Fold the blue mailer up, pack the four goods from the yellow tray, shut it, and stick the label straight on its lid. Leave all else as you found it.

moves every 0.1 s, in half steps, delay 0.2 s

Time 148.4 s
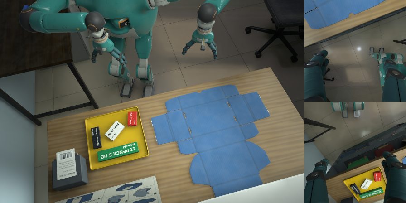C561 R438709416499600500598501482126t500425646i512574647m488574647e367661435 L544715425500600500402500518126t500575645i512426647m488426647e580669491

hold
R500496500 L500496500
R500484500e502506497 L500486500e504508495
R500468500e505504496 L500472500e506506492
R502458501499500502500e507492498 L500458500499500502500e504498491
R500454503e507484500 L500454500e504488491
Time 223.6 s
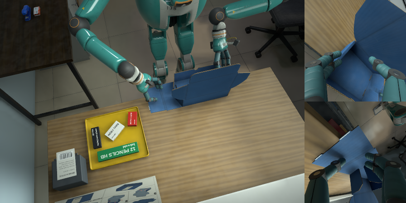C561 R491743392550587502531479593046t500468645i512531646m488531646e410680441 L569718404514574434451448430066t500542646i512459647m488460647e631666464

L441494488514446558500
L442498486515444556500e456550487
L442498486517444555500e451550488
L442502486520442551500
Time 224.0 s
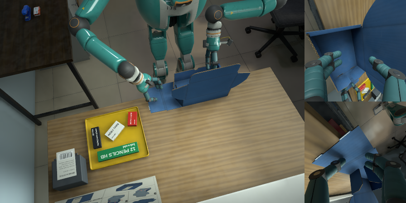C561 R491743392550587502531479593046t500468645i512531646m488531646e410680441 L556716403503583445506445417066t500542646i512459647m488460647e624673461

L442506484520442549500
L443510482523440548500
L445512480525438546500
L444512482527436545500
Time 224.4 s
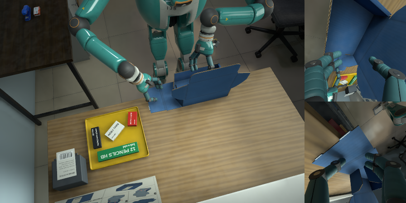C561 R491743392550587502531479593046t500468645i512531646m488531646e410679441 L543716400492589456560469426066t500542646i512459647m488460647e613683458

L443514480530436543500
L443514480533436540500
L443514480535434536500
L443514480536434534500
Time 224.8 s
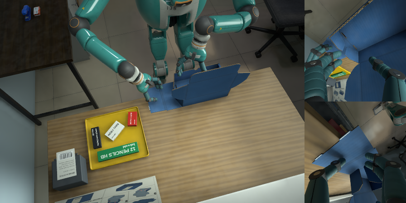C561 R491743392550587502531479593046t500468645i512531646m488531646e410679441 L530719397480593468592507462066t500542646i512459647m488460647e599691457

L449518481534438532500
L473538484521460519500
Rt500486501 L497560487507486506500
L506572491
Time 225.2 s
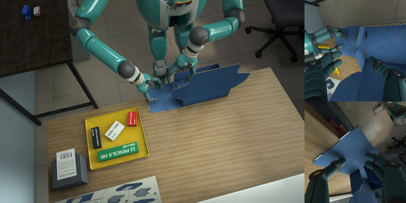C561 R491743392550587502531479593046t500468645i512531646m488531646e410679441 L518723394470593480593533513066t500542646i512459647m488460647e584694456

L507570495
Rt500486502 L524556503
L543540507
L559522510
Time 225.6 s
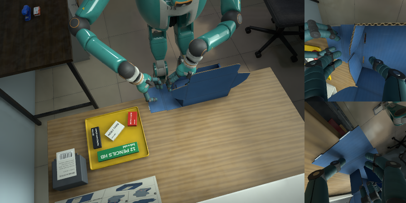C561 R492744392550587502531479593046t500468644i512531646m488531646e410680441 L519737393470593480593534516066t500542646i512459647m488460647e583699459

L563512511
L540512506
Rt500486503 L512518501i500501500
L500522498
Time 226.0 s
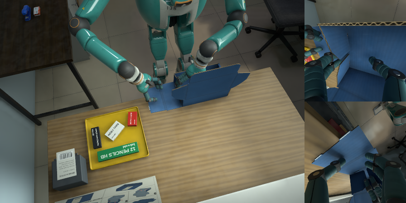C561 R492744392550587502531479593046t500468644i512531646m488531646e410680441 L532741395470593480593534515067t500542646i512458647m488459647e592703464

L500522498
hold
hold
Rt500487502
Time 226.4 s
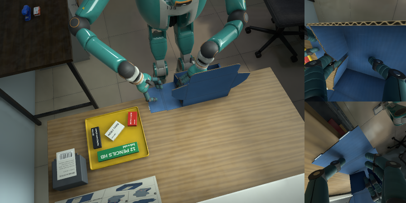C561 R492743392550587502531479593047t500467645i512531646m488531646e410680441 L532743396470593480593533515064t500540645i512458647m488459647e593704465

Lt500503501i500502500
R502518500t500488502 Lt500504501
R502500500
R501486504502496502500e497484493 Lt500505501
R498490520483488515500t500491502 Lt500505502
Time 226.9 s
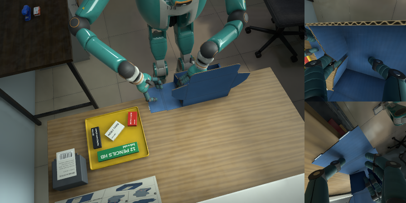C561 R492743392550587502531479593047t500467645i512531646m488531646e410680441 L532743396471594480593532515064t500540645i512459647m488459647e592704465

R493500542462480527500t500503500 L498516500
R492510556449482528500t500509499 Lt500506502i500501500
R492514558446486525500t500510498m500501500 Li500499500
R492514556448492516500 Lt500506501i500499500
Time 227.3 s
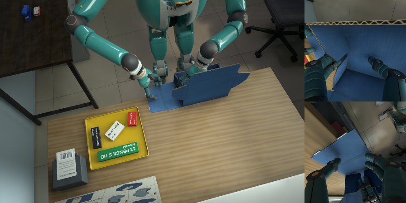C561 R491742397540591493525496597057t500457647i512531646m488531646e407675442 L532743395471594480593532516064t500540645i512459647m488459647e592704465

R495514554448498505500 Lt500506501
R497516554449502499500e478576577 Lt500507501
R499522551450506496500e486606605
R500530547450508494500e497614630
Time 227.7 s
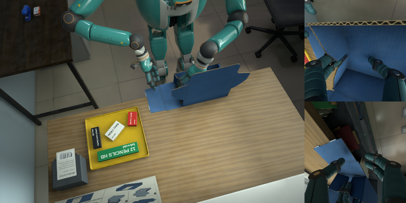C561 R489745409530586459517537591048t500466645i512531646m488532646e401679450 L532743395471594480593532516065t500541646i512459647m488459647e592704465

R500538537450508494500e508602639 Lt500507501i500501500
R501552515447504499500e520582621
R502564498446498503500e533566597
R506562491448494505500e539558586 Lt500507500
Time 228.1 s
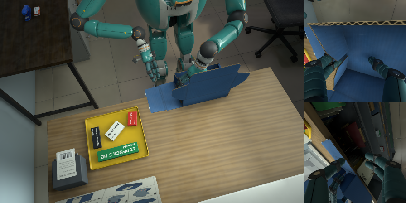C561 R489750419530564429524567570048t500467645i512531646m488532646e400702476 L532743395471594480593532516066t500541646i512458647m488459647e592704465

R504558489450494506500 Lt500508500
R502554488454492507500
R512534474471494504500
R521514457489496502500
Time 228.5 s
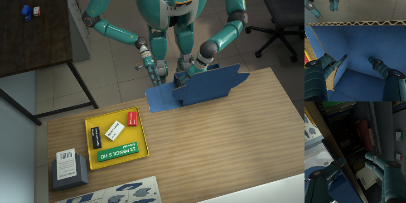C561 R490762417530533410521589540048t500467645i512531646m488532646e408715495 L532743395471594480593532516066t500541645i512459647m488459647e592704465

R521500447
R515492448
R501474465511498504500
R486456487523492509500
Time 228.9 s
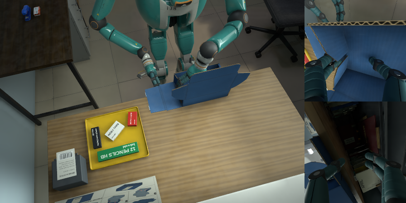C561 R493766409533521408518594528048t500467645i512531646m488532646e415719492 L532743395471594480593532515066t500542645i512459647m488459647e592704465

R485444501527484510500 Lt500508501
R493440503527480508500
R499438504527480508500
R504438503527478508500
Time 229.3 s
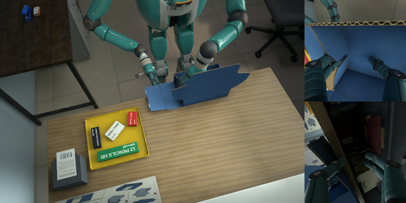C561 R492758406537534414511591541047t500468645i512531646m488532646e407712485 L532743395471594480593532515066t500542645i512459647m488459647e592704465

R517442506529478506500
R529444506530482502500t500498500 Lt500508502
R535450507526484501500
R539456508522486501500t500497500
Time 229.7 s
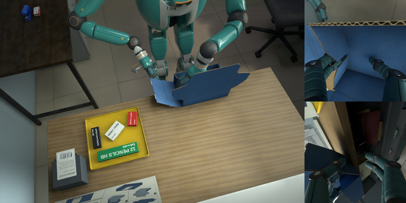C561 R493745408547553429499581559046t500468645i512531646m488532646e397694469 L532743395471594480593532515066t500542645i512459647m488459647e592704465

R543464509516490501500t500498501 Lt500508501
R543472507t500498501
R528486504
R504500499
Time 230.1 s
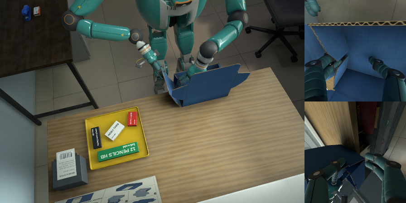C561 R502735411553564444491570571048t500467645i512531646m488532646e399683455 L532743395471594480593532515066t500542646i512459647m488459647e592704465

R470522490494504499500 Lt500508500
R441544481486508497500
R446562485478516495500t500501500
R464570486470522496500
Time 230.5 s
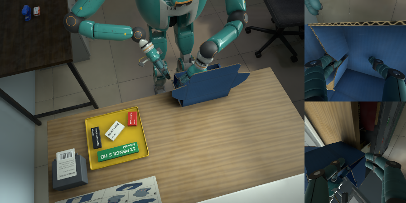C561 R503735410553563443492571570049t500466646i512531646m488532646e400684455 L532743395471594480593532515066t500542646i512459647m488459647e592704465

R476574487466526497500
R478572489468524497500 Lt500507501
R485546495480516498500
hold
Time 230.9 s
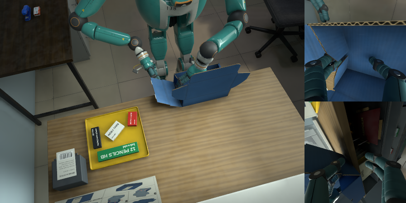C561 R493749407544548424504584555049t500466646i512531646m488532646e400700474 L532743395471594480593532515066t500542645i512459647m488459647e592704465

R501502496498502500500
hold
hold
L500504500t500506501
